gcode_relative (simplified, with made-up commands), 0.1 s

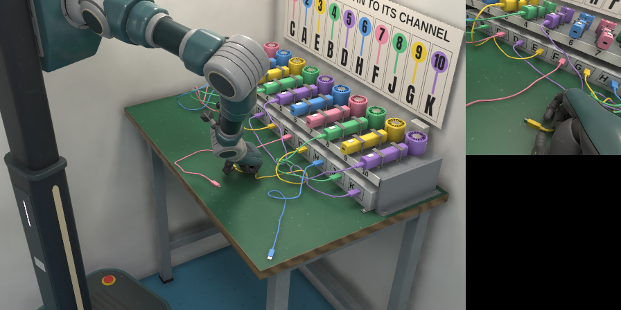R 314 -311 6, 7 37 -93, 98 -21 -1, 11, tips 17 28 107, 18 66 107, 7 43 74, -10 41 66, -22 39 59. Base. Camera -665 -1125 892, 64 54 -55, 65 -76 0

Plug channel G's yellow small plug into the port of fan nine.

G91 G1 X-0.6 Y-0.4 Z-3.3 A0.9 B-0.2 C-0.3 S11.0
